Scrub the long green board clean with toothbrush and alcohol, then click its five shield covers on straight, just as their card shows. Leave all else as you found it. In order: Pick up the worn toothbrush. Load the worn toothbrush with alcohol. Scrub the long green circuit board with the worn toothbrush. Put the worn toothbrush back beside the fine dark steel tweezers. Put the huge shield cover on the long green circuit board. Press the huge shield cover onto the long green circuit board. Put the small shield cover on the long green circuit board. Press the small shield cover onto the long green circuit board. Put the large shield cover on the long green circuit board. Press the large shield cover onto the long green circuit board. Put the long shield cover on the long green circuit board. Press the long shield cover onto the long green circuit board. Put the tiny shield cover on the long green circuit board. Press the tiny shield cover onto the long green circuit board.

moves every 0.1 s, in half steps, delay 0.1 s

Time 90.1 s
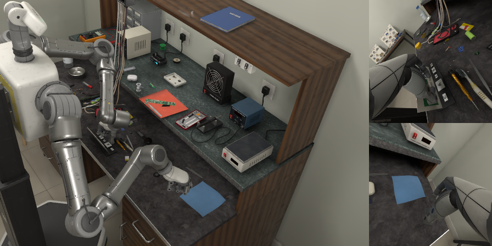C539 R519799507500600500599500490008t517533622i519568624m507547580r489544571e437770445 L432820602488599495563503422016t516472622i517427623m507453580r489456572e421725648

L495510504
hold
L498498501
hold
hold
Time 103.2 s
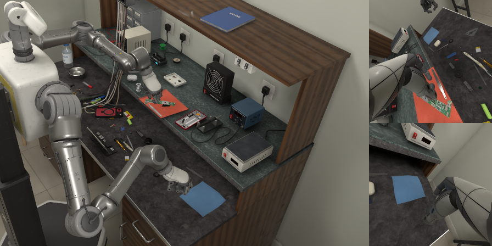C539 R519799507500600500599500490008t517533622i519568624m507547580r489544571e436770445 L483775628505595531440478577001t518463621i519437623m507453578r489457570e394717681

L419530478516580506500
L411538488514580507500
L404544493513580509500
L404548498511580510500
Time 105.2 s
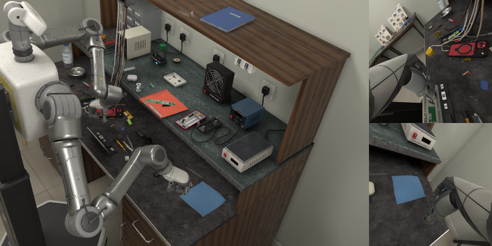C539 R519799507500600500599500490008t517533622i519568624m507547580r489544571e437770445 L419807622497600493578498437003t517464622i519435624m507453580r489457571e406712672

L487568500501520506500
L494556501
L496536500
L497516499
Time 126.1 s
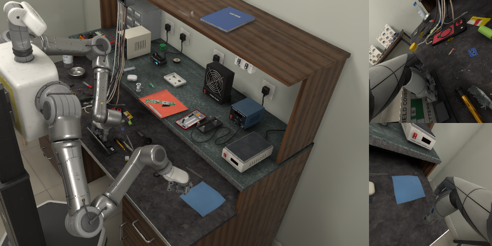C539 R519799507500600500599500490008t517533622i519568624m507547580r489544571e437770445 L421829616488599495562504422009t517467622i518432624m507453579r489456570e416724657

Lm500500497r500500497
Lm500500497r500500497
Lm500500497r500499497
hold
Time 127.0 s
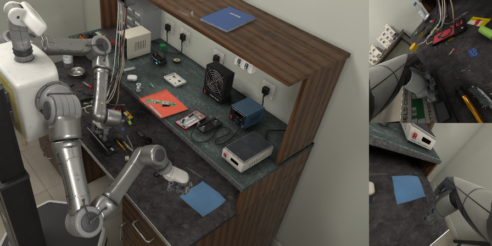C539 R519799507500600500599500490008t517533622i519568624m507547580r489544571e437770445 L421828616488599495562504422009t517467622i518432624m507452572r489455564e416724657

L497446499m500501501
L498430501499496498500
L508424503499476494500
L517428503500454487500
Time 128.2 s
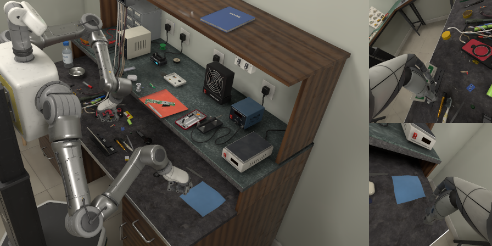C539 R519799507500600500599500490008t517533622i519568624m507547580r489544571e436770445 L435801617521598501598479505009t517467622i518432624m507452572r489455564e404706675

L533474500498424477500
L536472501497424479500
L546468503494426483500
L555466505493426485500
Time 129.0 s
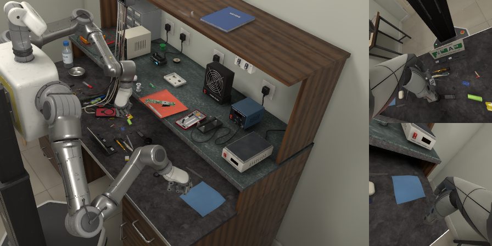C539 R519799507500600500599500490008t517533622i519568624m507547580r489544571e436770445 L456787619527593526534466588009t517467622i518432624m507452572r489455564e393704683

L577456513485426491500
L575456514485424491500
L564462519483424492500
L552472527481424493500
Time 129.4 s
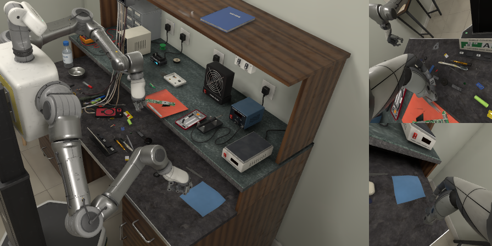C539 R519799507500600500599500490008t517533622i519568624m507547580r489544571e437770445 L472778622516595528481475595009t517467622i518432624m507452572r489455564e394704683

L536484536480426494500
L521496545477426493500
L508504551477428493500
L499510555475428494500
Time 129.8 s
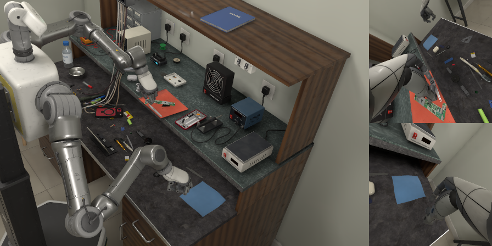C539 R519799507500600500599500490008t517533622i519568624m507547580r489544571e436770445 L480774628506598519433489574009t517467622i518432624m507452572r489455564e389709685

L498512558475428494500
L498518558476428496500
L509532558480440496500
L518548553485454496500
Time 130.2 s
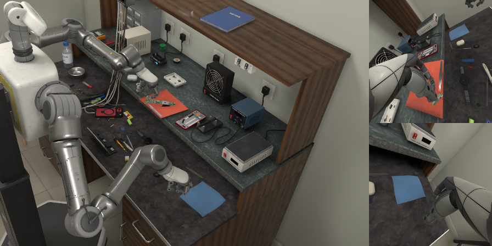C539 R519799507500600500599500490008t517533622i519568624m507547580r489544571e436770445 L481777639503600503405502531009t517467622i518432624m507452572r489455564e378722688

L516550534492474497500
L508542516
L500526504
L498514501
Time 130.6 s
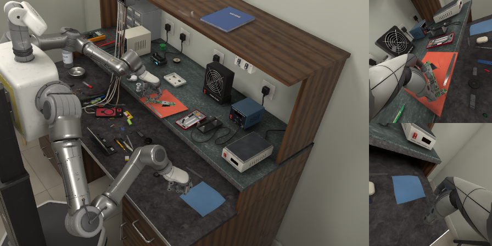C539 R519799507500600500599500490008t517533622i519568624m507547580r489544571e436770445 L484786647504600496401504510009t517467622i518432624m507452572r489455564e375731686

hold
hold
hold
L496500500
hold
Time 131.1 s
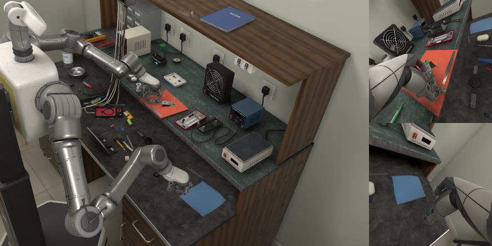C539 R519799507500600500599500490008t517533622i519568624m507547580r489544571e436770445 L484788647504600496401505510009t517467622i518432624m507452572r489455564e375733686

hold
hold
L498500501500498500500
L498500501500496500500
L497500499
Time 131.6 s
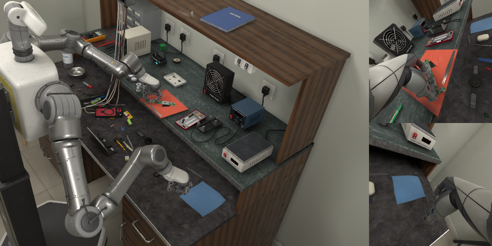C539 R519799507500600500599500490008t517533622i519568624m507547580r489544571e436770445 L484788647504600496401505509009t517467622i518432624m507452572r489455564e375733686

L497502499
hold
Lt501495499
hold
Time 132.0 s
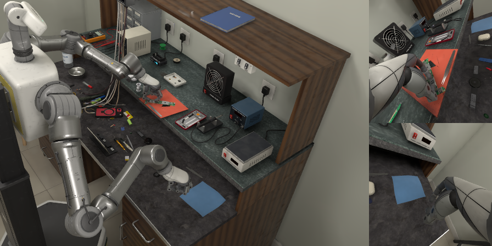C539 R519799507500600500599500490008t517533622i519568624m507547580r489544571e436770445 L484789647504600496400505508009t517467622i518432624m507452572r489455564e375734685

hold
hold
Lt501498499i500502499
Lt500501500i500501500
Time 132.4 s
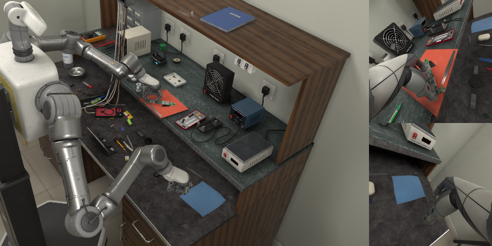C539 R519799507500600500599500490008t517533622i519568624m507547580r489544571e436770445 L484789647504600496400505508009t517467623i518431624m507452572r489455564e375734685

Li500499500
Lt500501500
Lt500502500i500498500m500500501r500500501
Lm500501504r500501504
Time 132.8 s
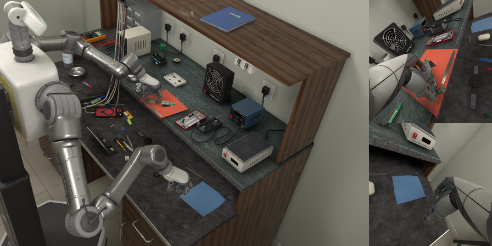C539 R519799507500600500599500490008t517533622i519568624m507547580r489544571e436770445 L484789647504600496400505508010t517468622i518431624m507452572r489455564e375734685

Lm500501506r500501505
Lm500501505r500501505
Lm500500504
L497492499r500501502e503490503
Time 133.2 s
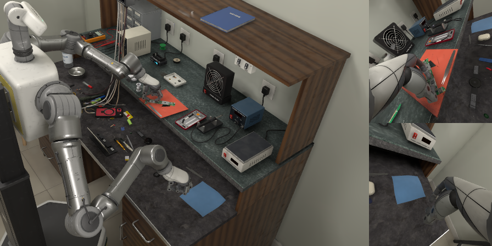C539 R519799507500600500599500490008t517533622i519568624m507547580r489544571e436770445 L484789647504600496400505508011t516469622i518430624m507453578r489456570e375734685

L492488502502500504500
L484486503504500514500r500500501
L481488502506500517500i499500499
L486492502507500515500
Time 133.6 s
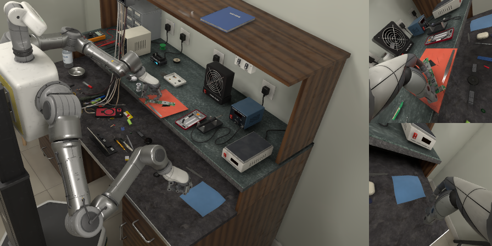C539 R519799507500600500599500490008t517533622i519568624m507547580r489544571e437770445 L482787647499600498400499508012t516469622i518429624m507453580r489457571e376730686

L490496502
L494498501502500504500
hold
hold
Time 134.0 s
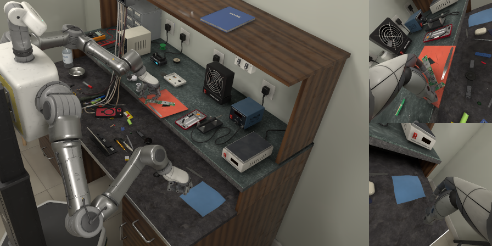C539 R519799507500600500599500490008t517533622i519568624m507547580r489544571e437770445 L481786648493600501401493508012t516469622i518429623m507453580r489456571e378727687

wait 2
L498502501
L498506501
L497508499
L497508499
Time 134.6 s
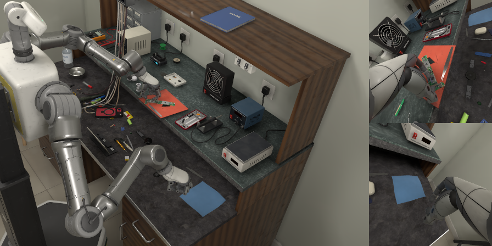C539 R519799507500600500599500490008t517533622i519568624m507547580r489544571e437770445 L481788648493600501401493508012t516469622i518429623m507453580r489456571e378727687

L497508499
L496508502
L496512500
L496514500
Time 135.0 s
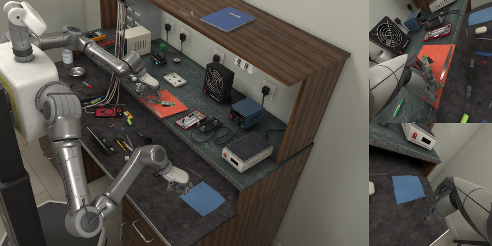C539 R519799507500600500599500490008t517533622i519568624m507547580r489544571e437770445 L481789648494600501401494508011t516469622i518430622m507453580r489456571e378728686

L494516501i499498502
L494516501i499498503
hold
L492512502i499497504
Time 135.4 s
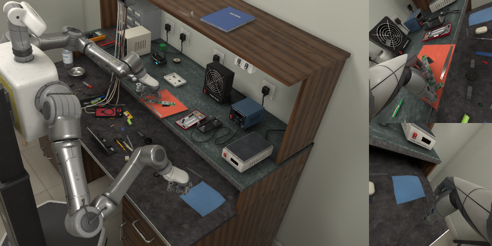C539 R519799507500600500599500490008t517533622i519568624m507547580r489544571e437770445 L482789648494600501400494508011t516469622i518432621m507453580r489456571e378729686

L492502502i499496505
L491494500i499495505
L494494501
Li499496502
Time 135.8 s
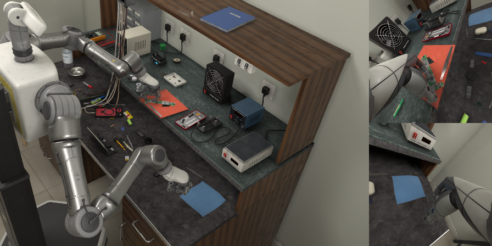C539 R519799507500600500599500490008t517533622i519568624m507547580r489544571e437771445 L481788648494600501401494508012t516469622i518430625m507453580r489456571e378729686

hold
hold
L496482502t500496500i500504499
L497464497500504500500t500497499i501505498
L501448478507522501500t500496499i501508497m500500497r500500497
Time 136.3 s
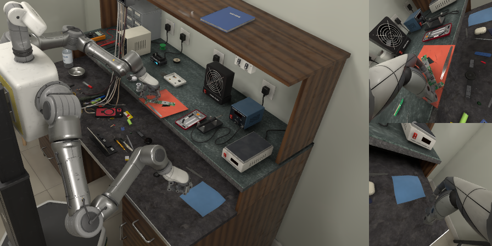C539 R519799507500600500599500490008t517533622i519568624m507547580r489544571e437770445 L481787648493600501401493508011t517469622i517429625m507453580r489456571e378728687

L501444455514544502500t500496499i501506498
L503456435521562502500t500501500i500500501m500500501r500500501e550436490
L502474424525572502500t500500501i500497501
L502482420526576503500
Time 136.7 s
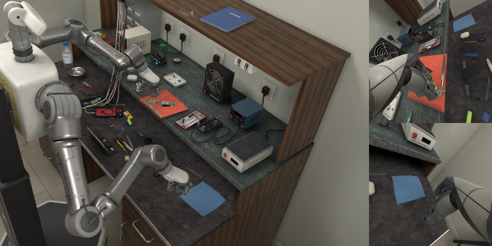C539 R519799507500600500599500490008t517533622i519568624m507547580r489544571e436770445 L482777640494599512407491535003t517465622i519436623m507453578r489457569e384717686

L500486423524578504500
L491492429523578502500
L481502434521578503500
L466516441518578505500
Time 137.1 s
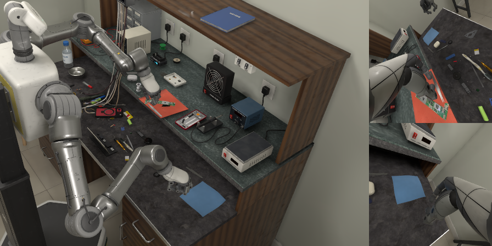C539 R519799507500600500599500490008t517533622i519568624m507547580r489544571e436770445 L482775625505595531439478576005t517465623i519433624m507453580r489456571e396708681

L453528451516578506500
L441538459514580507500
L435544464513580509500
L432548463511580510500
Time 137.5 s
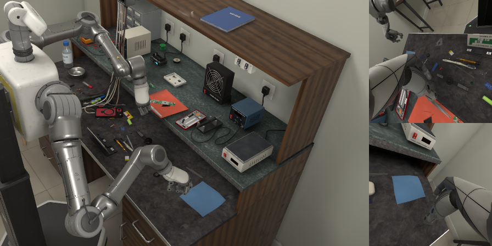C539 R519799507500600500599500490008t517533622i519568624m507547580r489544571e436770445 L475780614521591536490466593005t517465623i519433624m507453580r489456572e401705677

L433546465511578510500
L437544468511578510500e525502477
L440542470510580511500e529498473
L447536476507580515500e533502467
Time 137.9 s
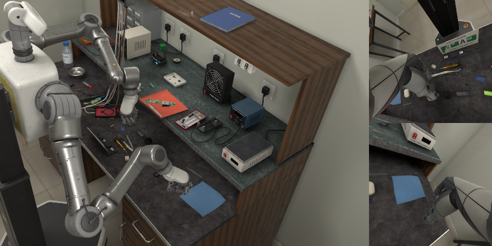C539 R519799507500600500599500490008t517533622i519568624m507547580r489544571e436770445 L462790606534590527544459580005t517465623i519433624m507453580r489456572e405705673

L456530481507578519500
L463524486504578522500
L468522488503578525500
L472520491504576527500
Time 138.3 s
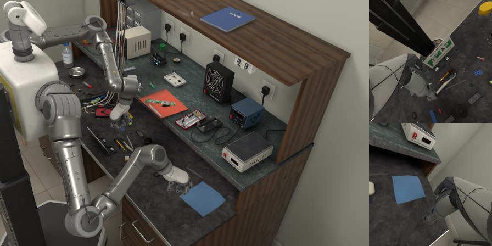C539 R519799507500600500599500490008t517533622i519568624m507547580r489544571e436770445 L453797601534593510585464539005t517465623i519433624m507453580r489456572e412706667

L472520491504576527500
L473520488503576525500
L473520488503578525500e539512440
L473520488503578525500e539510436
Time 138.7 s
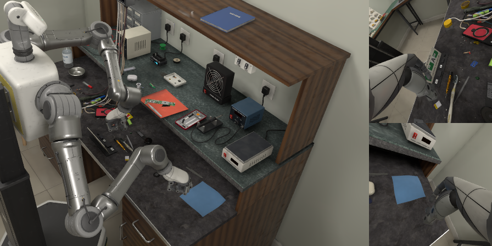C539 R519799507500600500599500490008t517533622i519568624m507547580r489544571e436770445 L446802598518598496597482486005t517465623i519433624m507453580r489456572e419708657

L474522486503576525500e536510435
L475530485502574523500
L476542487503568521500
L483558492502544514500
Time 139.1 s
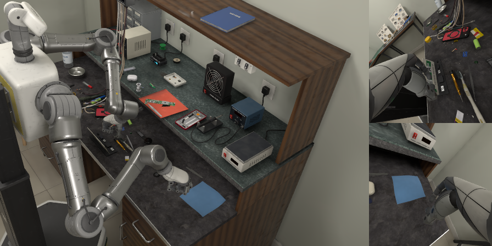C539 R519799507500600500599500490008t517533622i519568624m507547580r489544571e437771445 L440807595496600492577498436005t517465623i519433624m507453580r489456572e426711645

L492568497503520505500
L496556500
L497536499
L497516499499500498500
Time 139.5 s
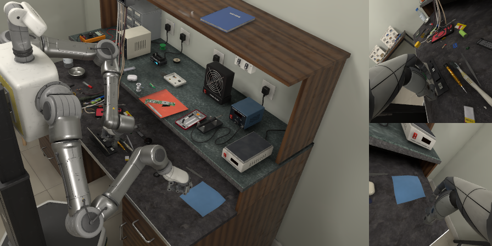C539 R519799507500600500599500490008t517533622i519568624m507547580r489544571e437771445 L438820594488599495562504421005t517465623i519433624m507453580r489456572e428720637

hold
hold
hold
hold
L498504501
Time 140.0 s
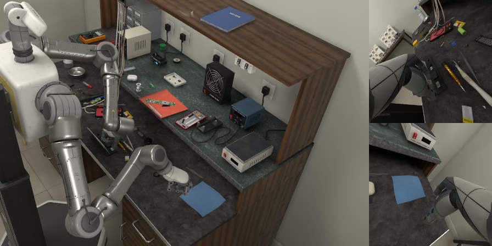C539 R519799507500600500599500490008t517533622i519568624m507547580r489544571e437771445 L438822594488599495562503421005t517465623i519433624m507453580r489456572e428722637

L498510501
L496518502500498500500
L496524502500496500500
L496524502500496500500
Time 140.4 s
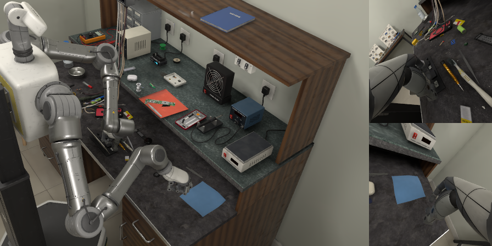C539 R519799507500600500599500490008t517533622i519568624m507547580r489544571e437771445 L438825594488599495562504422005t517465623i519433624m507453580r489456572e427723636

L498520501
L497514499499498498500
L497508499e494516501
Le495514503
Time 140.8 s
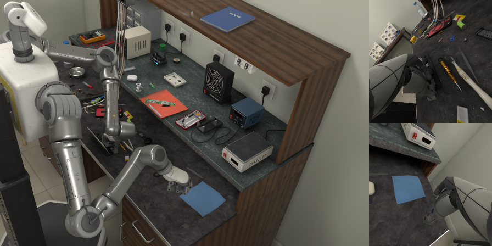C539 R519799507500600500599500490008t517533622i519568624m507547580r489544571e437771445 L438829594488599495564503423005t517465623i519433624m507453580r489456572e426727636

L496500502
hold
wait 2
Lt501496500i500504500
Lt501495500i500505500
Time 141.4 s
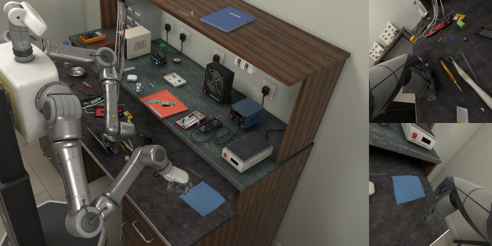C539 R519799507500600500599500490008t517533622i519568624m507547580r489544571e437770445 L438829595489599494564503423005t517465623i519433624m507453580r489456572e426728636

Lt500499500i500501500
Lt500497498i500503498m500500499r500500498
Lt500496498m500500496r500500497
Lt501495498i501505498r500500497
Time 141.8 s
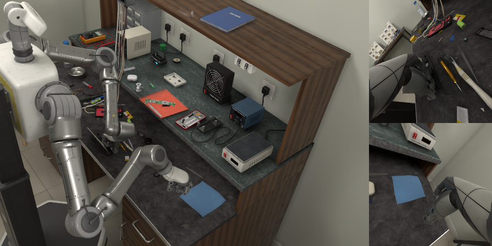C539 R519799507500600500599500490008t517533622i519568624m507547580r489544571e437770445 L438829595489599494564503423003t517463622i518435624m507453579r489456570e426728636

Lm500500497r500500497
Lt500495499m500500497r500500497
Lt500495499m500500497r500500497
hold
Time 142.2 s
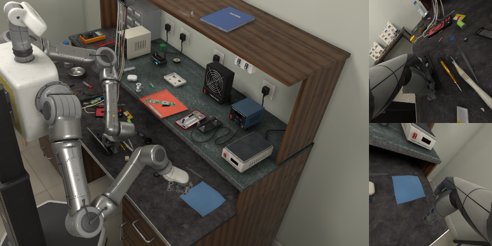C539 R519799507500600500599500490008t517533622i519568624m507547580r489544571e437770445 L438829595489599494564503423003t517463622i519435624m507453574r489456566e426728636

Lt500495499m500499498r500499498
L498498501
L498492501
L498484501
L497472499
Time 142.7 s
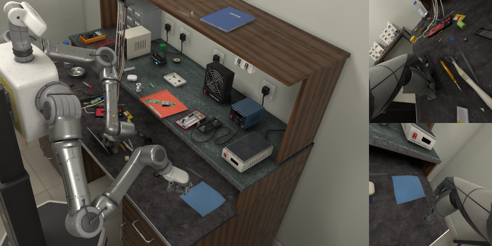C539 R519799507500600500599500490008t517533622i519568624m507547580r489544571e437771445 L438829595489599494564503423003t517463623i519435624m507452572r489455564e426728637

L497456499
L497438499
L503426503501486497500
L510424508502462490500
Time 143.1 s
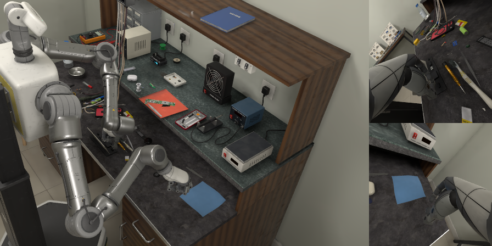C539 R519799507500600500599500490008t517533622i519568624m507547580r489544571e437770445 L438820594489599494564503423003t517463623i519435624m507452572r489455564e426722639

L516436510501444484500
L519456513501432482500e481472549
L521470512500426480500e476482548
L524474513502424479500e475484547
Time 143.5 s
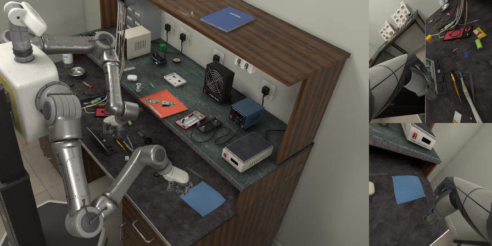C539 R519799507500600500599500490008t517533622i519568624m507547580r489544571e437770445 L442807596501600494587496450003t517463623i519435624m507452572r489455564e424714648

L523474511502426479500
L525474511501426478500
L523474511499426478500
L523476511499426478500
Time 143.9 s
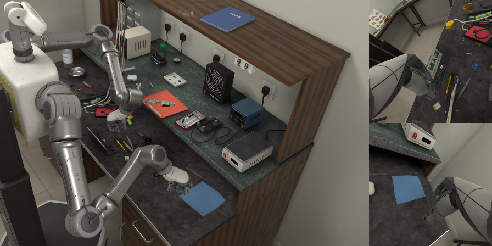C539 R519799507500600500599500490008t517533622i519568624m507547580r489544571e437770445 L448802599519598501598481502003t517463623i519435624m507452572r489455564e418711658

L525474511501426478500
L529474511499426478500e472484535
L533470514498426481500e473484532
L539466517495424485500
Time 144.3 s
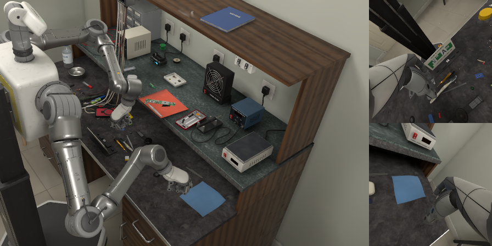C539 R519799507500600500599500490008t517533622i519568624m507547580r489544571e437770445 L454796602529594515580467551003t517463623i519435624m507452572r489455564e412708667

L546462523492424488500
L554458530489424490500
L559456532486424493500
L560454534484424494500
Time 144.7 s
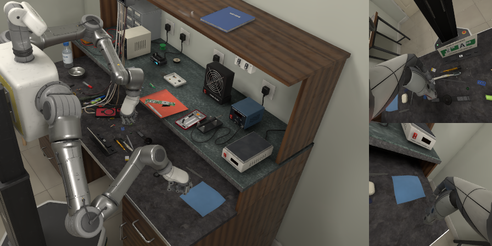C539 R519799507500600500599500490008t517533622i519568624m507547580r489544571e437770445 L464789607525593527538465586003t517463623i519435624m507452572r489455564e406706673

L560454534484426494500
L558454535486426493500e486488513
L553458539486424493500
L545466545484424494500t500496498
